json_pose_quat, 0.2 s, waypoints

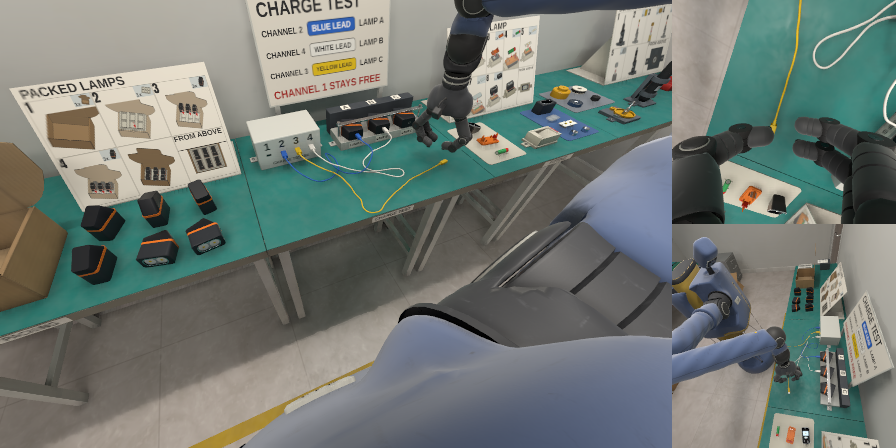R 506 -668 77, 2 -11 -99, 97 23 -1, 23, tips 0 -23 158, 15 22 160, -15 22 160. Base. Camera 117 -52 518, 53 -35 -77, -56 -83 0
{"arm": {"position": [0.506, -0.668, 0.077], "rotation": [0.041, 0.619, 0.783, -0.037], "gripper": 0.023, "thumb": [0.000, -0.023, 0.158], "index": [0.015, 0.022, 0.160], "middle": [-0.015, 0.022, 0.160]}, "base": [0.000, 0.000, 0.000]}

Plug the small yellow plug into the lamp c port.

{"arm": {"position": [0.495, -0.695, 0.073], "rotation": [0.043, 0.659, 0.750, -0.043], "index": [0.015, 0.021, 0.160], "middle": [-0.015, 0.021, 0.160]}}
